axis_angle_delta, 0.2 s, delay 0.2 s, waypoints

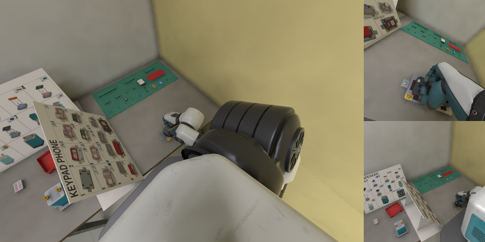R 294 -263 29, 5 21 -98, 97 -26 -1, 5, tips 17 32 106, 18 61 108, 7 43 73, -10 41 64, -21 40 58. Base. Head -50 60. Camera 32 -56 684, 32 -38 -87, -76 -64 0

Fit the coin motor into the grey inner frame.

position: 2.8 -0.6 0.0; rotation: 0.09 -0.33 0.94 0.9; gripper: 0.6; thumb: 0.0 -0.1 0.0; index: 0.0 0.1 0.0; middle: -0.1 0.0 0.2; ring: 0.0 0.0 0.2; little: 0.0 0.0 -0.1
base: 0.0 0.0 0.0
head: 0.0 -0.1
